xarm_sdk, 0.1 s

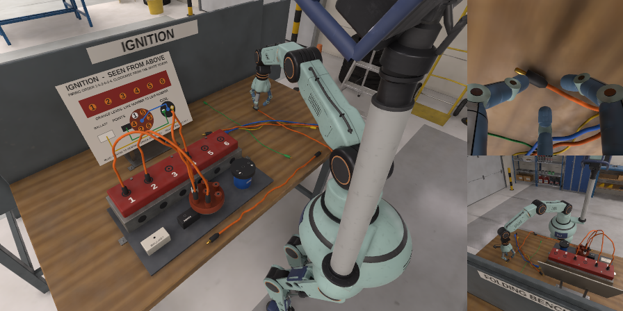R 539 -408 884, 4 -2 -100, -97 25 -5, 43, tips 0 -30 147, 26 15 147, -26 15 146. Base. Camera -45 595 1621, 43 -58 -69, -80 -60 1
arm.set_servo_cartesian([539.4, -407.5, 884.1, -177.3, -0.2, -104.8])
arm.set_gripper_position(260)
arm.move_thumb(0.0, -29.9, 146.9)
arm.move_index(25.5, 14.5, 146.9)
arm.move_middle(-25.9, 15.0, 146.4)
base.move(0.0, 0.0, 0.0)

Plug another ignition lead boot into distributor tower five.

arm.set_servo_cartesian([548.2, -405.9, 871.1, -177.0, 0.2, -104.3])
arm.set_gripper_position(259)
arm.move_thumb(0.0, -30.0, 146.9)
arm.move_index(25.1, 14.3, 146.8)
arm.move_middle(-26.0, 14.9, 146.3)
base.move(0.0, 0.1, 0.0)
